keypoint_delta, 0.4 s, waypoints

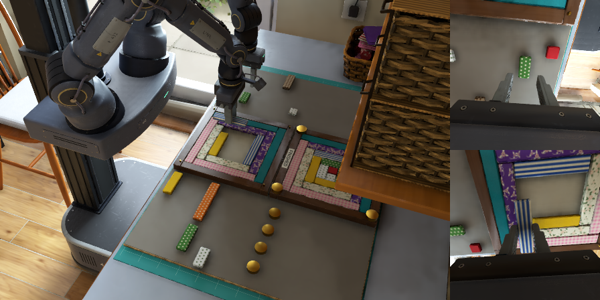R 10 890 1042, 0 100 0, -37 0 -93, 24. L 57 890 1215, 0 100 0, -93 0 37, 40. Camera 1716, -1 70 71, 100 1 0

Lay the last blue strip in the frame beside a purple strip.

R529521487476499482494499527 L501531499500500501500501501
